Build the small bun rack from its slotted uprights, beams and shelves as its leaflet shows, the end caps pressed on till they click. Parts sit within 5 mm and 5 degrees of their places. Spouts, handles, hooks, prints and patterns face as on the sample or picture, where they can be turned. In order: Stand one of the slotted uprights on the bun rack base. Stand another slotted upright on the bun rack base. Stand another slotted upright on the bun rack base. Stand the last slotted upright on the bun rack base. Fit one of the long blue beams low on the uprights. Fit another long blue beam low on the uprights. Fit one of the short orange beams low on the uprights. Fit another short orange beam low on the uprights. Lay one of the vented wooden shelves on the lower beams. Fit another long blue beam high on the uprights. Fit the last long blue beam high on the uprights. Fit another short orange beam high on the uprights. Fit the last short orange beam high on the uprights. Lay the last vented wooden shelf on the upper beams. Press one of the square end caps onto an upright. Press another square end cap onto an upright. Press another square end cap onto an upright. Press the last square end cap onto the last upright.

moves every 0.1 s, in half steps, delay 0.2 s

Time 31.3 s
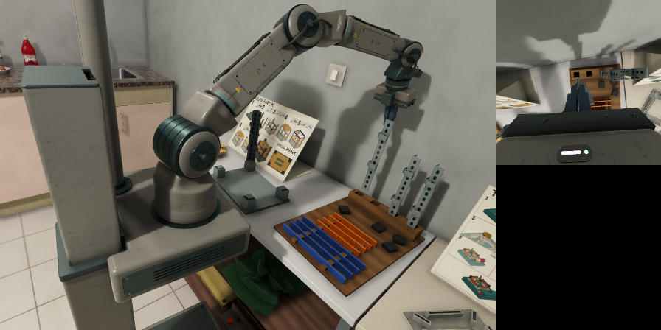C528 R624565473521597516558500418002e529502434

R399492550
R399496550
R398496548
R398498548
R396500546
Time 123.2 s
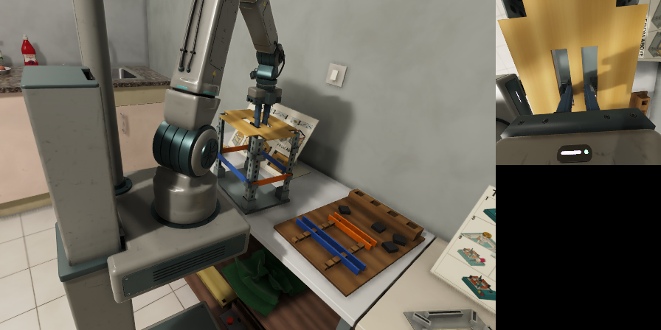C528 R524583480500600500584500554021e491476413

R500504500
hold
hold
hold
R500514500
R500532500
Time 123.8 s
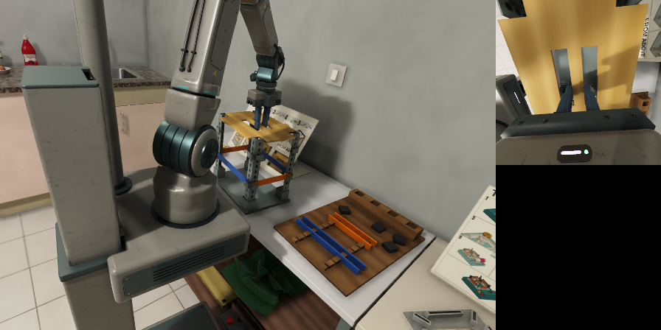C528 R524585480500600500584500554021e491476413

R500550498
R500560500
R500564500
R500566500e514520544
R500566498e515522546
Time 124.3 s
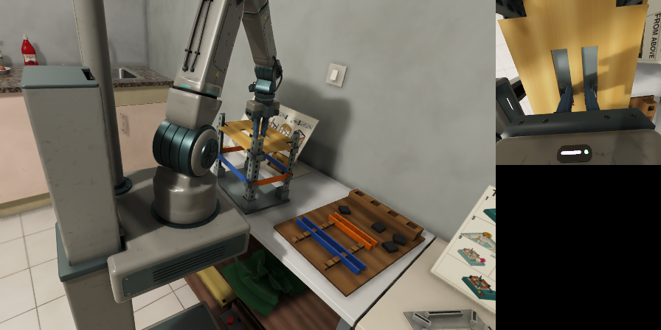C528 R524599480500600500584500553021e495479420

R498568498e517526545
R500566500
R500560500
R500546500
R500532498
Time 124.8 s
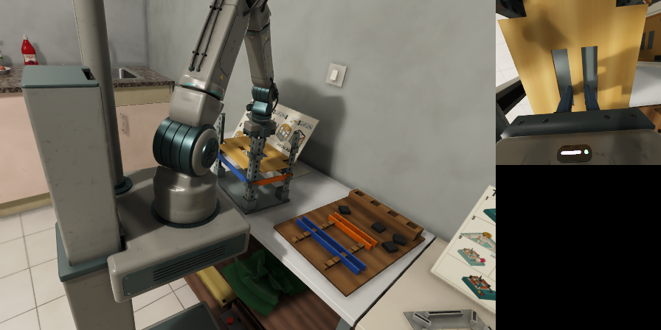C528 R524615480500600500585500553021e499486432

R500518498
R500510500
R500504500
hold
R500500500500500500500
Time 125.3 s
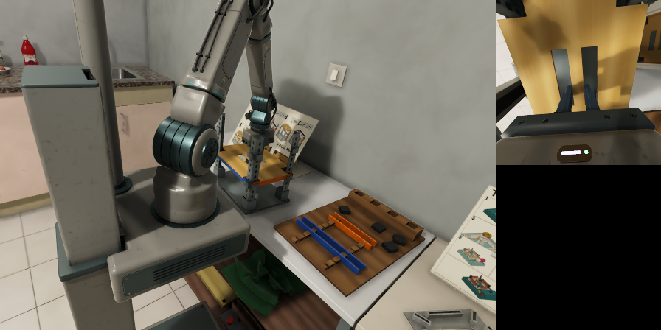C528 R523621480500600500585500553021e501488435

hold
R500502500500500500516
hold
hold
hold
hold
